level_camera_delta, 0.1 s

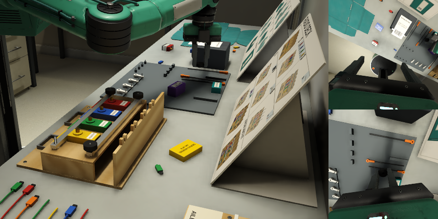R 125 365 1117, 1 100 0, 100 -1 6, 24. L 35 113 1410, 0 100 0, 0 0 -100, 110. Base. Camera 431, 1 43 90, 100 -3 0

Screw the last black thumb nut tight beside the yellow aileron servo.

R465482444500486501476 L500500499
